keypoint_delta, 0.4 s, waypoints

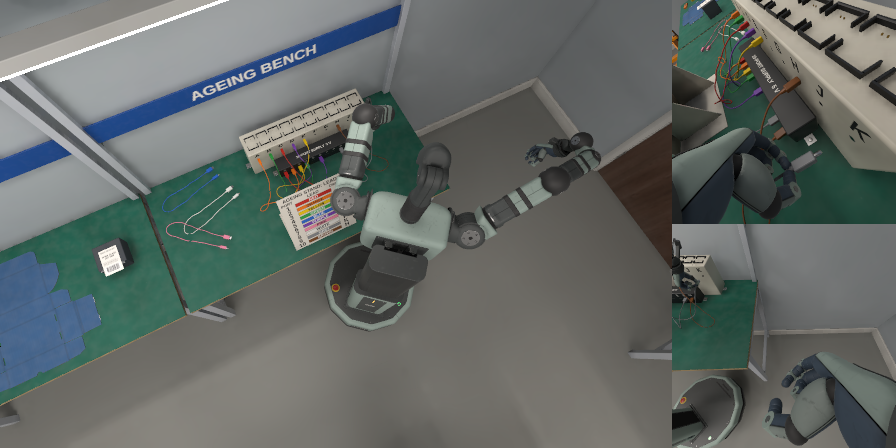R 773 1370 684, -55 71 -44, 2 55 84, 10, tips 15 24 91, 14 56 92, 5 36 62, -8 34 55. L 173 1599 949, 23 87 44, 73 -45 51, 0, tips 14 -30 91, 16 -43 92, 5 -37 53, -8 -36 47. Base. Camera 2523, 2 95 30, 100 -2 0

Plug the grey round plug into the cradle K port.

R500500500500502503500497496i500500500m500500500r500500500 L500500500t501493497i501505497m500500500r500500500 B500500500
